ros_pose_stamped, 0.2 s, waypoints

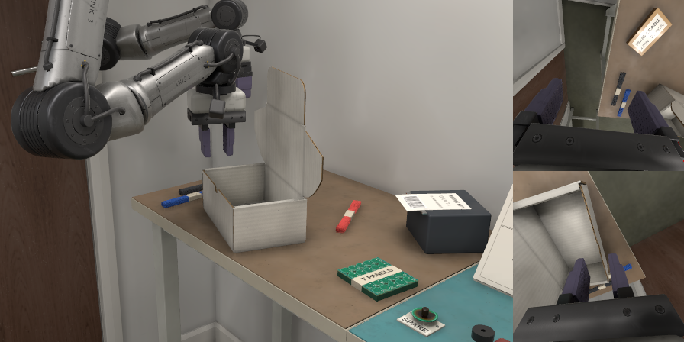R 211 -222 166, 0 0 -100, -94 33 0, 30. L 439 89 195, 0 0 -100, 0 -100 0, 94. Base. Camera -325 -1123 480, 54 78 -32, 82 -57 0
right_pose: {position: {x: 0.2113, y: -0.2225, z: 0.1661}, orientation: {x: 0.579, y: -0.815, z: -0.002, w: 0.001}}
right_gripper: {position: 0.0296}
left_pose: {position: {x: 0.4388, y: 0.0887, z: 0.1949}, orientation: {x: -1.000, y: 0.000, z: 0.001, w: 0.000}}
left_gripper: {position: 0.0940}
base: {forward: 0.0000, left: 0.0000, turn_left: 0.000}

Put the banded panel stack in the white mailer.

right_pose: {position: {x: 0.2122, y: -0.2228, z: 0.1664}, orientation: {x: 0.579, y: -0.815, z: -0.002, w: 0.001}}
left_pose: {position: {x: 0.4397, y: 0.0882, z: 0.1951}, orientation: {x: -1.000, y: 0.000, z: 0.001, w: 0.000}}
base: {forward: 0.0129, left: 0.0014, turn_left: -0.083}
